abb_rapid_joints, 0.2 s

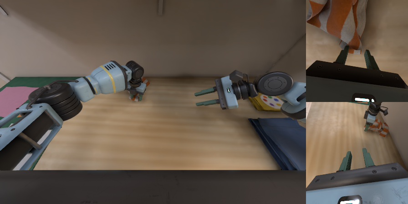R joints 91 71 -67 119 113 -47 -66, 469 -194 972, 21 77 -60, 94 1 35, 34. L joints 103 12 -87 57 74 -85 29, 621 107 805, 2 8 -100, -31 -95 -9, 48. Torso joints 405. Base. Head 0 52. Camera 190 0 1304, 62 0 -78, 0 -100 0
T_ROB_R: MoveAbsJ [91.0,70.7,-67.3,118.9,112.9,-47.1,-65.7], vmax, fine, tool0;
T_ROB_R: g_MoveTo 33.5;
T_ROB_L: MoveAbsJ [102.7,11.5,-87.1,57.4,74.2,-85.4,28.6], vmax, fine, tool0;
T_ROB_L: g_MoveTo 47.9;
Set_torso [405.5];
Set_base [0.0,0.0,0.0];
Set_head [0.0,51.5];

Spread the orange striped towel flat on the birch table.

T_ROB_L: MoveAbsJ [102.2,11.3,-87.1,56.9,73.9,-84.9,28.4], vmax, fine, tool0;
Set_base [0.0,0.2,0.0];
